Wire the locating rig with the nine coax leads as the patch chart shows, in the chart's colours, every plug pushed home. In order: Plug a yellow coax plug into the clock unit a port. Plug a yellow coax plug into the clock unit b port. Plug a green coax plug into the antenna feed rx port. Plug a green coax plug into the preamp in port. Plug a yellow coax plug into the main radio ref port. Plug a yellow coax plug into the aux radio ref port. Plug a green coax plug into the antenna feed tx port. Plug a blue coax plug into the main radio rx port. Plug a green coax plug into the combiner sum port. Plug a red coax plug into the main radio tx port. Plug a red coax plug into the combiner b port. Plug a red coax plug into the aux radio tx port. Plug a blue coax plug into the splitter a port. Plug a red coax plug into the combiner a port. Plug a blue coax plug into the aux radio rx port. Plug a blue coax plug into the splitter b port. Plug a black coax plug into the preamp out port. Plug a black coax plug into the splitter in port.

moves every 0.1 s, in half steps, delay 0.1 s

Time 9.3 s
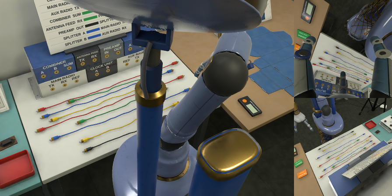C547 R571688450500600501413501450142t500418647i571541647m429541647e548609373

R491516510500532500500t500507500i494497500m506497500
R488520513500538500500t500512500i490494500m510494500
R490518513500536500500t500511500i490495500m510495500
R490518513500536500500t500508499i491495499m509495499
R488520513500538500500t500506500i491495500m509495500
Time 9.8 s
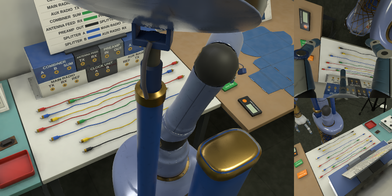C547 R568692453500600501403500477122t500431647i560535647m440535647e544607378

R488520513500538500500t500505500i491494500m509494500
R490518513500538500500t500506500i490494500m510494500
R490518513500536500500t500507500i490494500m510494500
R488520513501536502500t500508500i490494500m510494500
R490520513500538500500t500508500i490494500m510494500
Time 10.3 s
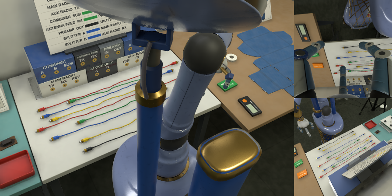C547 R565698457499600500401499516090t500442647i544525647m456525647e537605387

R492518512502538499500t500508500i490494500m510494500
R489518511502536499500t500508500i489494500m511494500
R489520511500536500500t500509500i489494500m511494500
R488520513500538500500t500512500i489494500m511494500
R490520513501536502500t500512500i489494500m511494500
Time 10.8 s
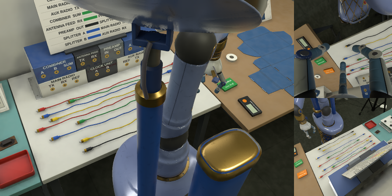C547 R562703460500600500413500550056t500457647i528516647m472516647e532604394

R490518513503536501500t500512500i490494500m510494500
R490518513502538499500t500512500i495497500m505497500
R490520513500538500500t500512500i496498500m504498500
R490520513500536500500t500504500i497498499m503498499
R490520513500536500500t500506497i489493495m511493495
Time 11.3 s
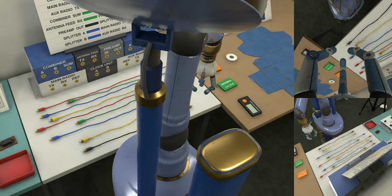C547 R559708463499600501433499574031t500474647i519511647m481511647e529604400

R489518511502536499500t500503500i499500500m501500500
R490518513503538501500t500503499i497499499m503499499
R490520513503538501500t500509497i491495495m509495495
R490520513500536500500t500502501i503502501m497502501
R489520511500536500500t500502500i499499500m501499500
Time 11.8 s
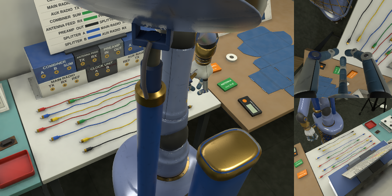C547 R556714467500600502463498593011t500482644i510506643m490506643e525605406

R489520511500536500500t500497503i508504504m492504504
R490520513502538499500t500499501
R490520513502538499500t500499501
R491518510502536499500
R492518512502536499500
